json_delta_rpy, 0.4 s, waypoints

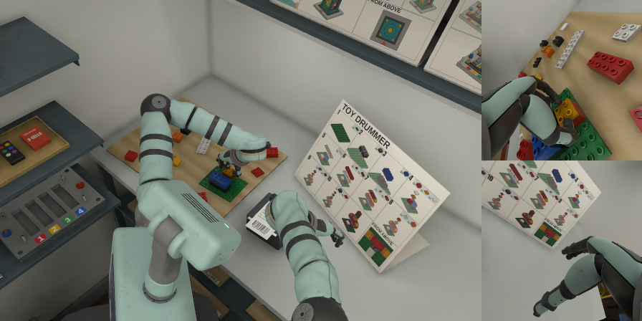R 461 85 186, 0 0 -100, 100 0 0, 81, tips 13 -10 103, 18 89 104, 3 90 105. L 326 495 38, 0 -1 -100, 66 -75 1, 17, tips 14 -18 91, 14 -58 91, 5 -38 52. Base. Camera 134 -476 1140, 16 67 -73, 98 -22 1

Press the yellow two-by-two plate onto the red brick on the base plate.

{"right": {"position": {"x": 0.4, "y": 0.6, "z": 0.0}}, "left": {"position": {"x": -0.4, "y": 0.5, "z": 1.4}, "rotation": {"roll": 0.0, "pitch": 0.1, "yaw": -0.1}, "grip": 0.27, "thumb": {"thumb_x": -0.8, "thumb_y": 3.2, "thumb_z": 0.2}, "index": {"index_x": -0.6, "index_y": -3.0, "index_z": 0.1}, "middle": {"middle_x": 0.0, "middle_y": 0.0, "middle_z": -0.1}}, "base": {"forward": -0.5, "left": 0.6, "turn_left": 0.1}}
